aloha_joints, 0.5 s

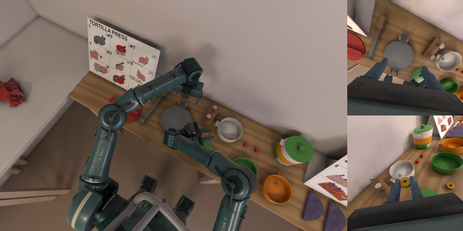R joints 118 -7 -121 91 -102 105 137, 502 -52 116, 58 -67 -47, -75 -66 0, 25. L joints 119 11 -111 49 121 -98 45, 573 114 208, 0 0 -100, 17 -99 0, 90. Torso joints 306. Base. Camera 217 4 923, 33 16 -93, 47 -88 2
[2.078, 0.194, -1.940, 0.861, 2.115, -1.712, 0.781, 0.82, 2.062, -0.129, -2.105, 1.585, -1.783, 1.828, 2.390, 0.23, 0.306, 0.000, 0.000, 0.000]

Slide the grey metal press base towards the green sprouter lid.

[1.893, 0.221, -2.028, 0.811, 2.055, -1.525, 0.752, 0.82, 2.073, -0.117, -2.104, 1.616, -1.770, 1.832, 2.407, 0.00, 0.305, 0.000, 0.000, 0.000]
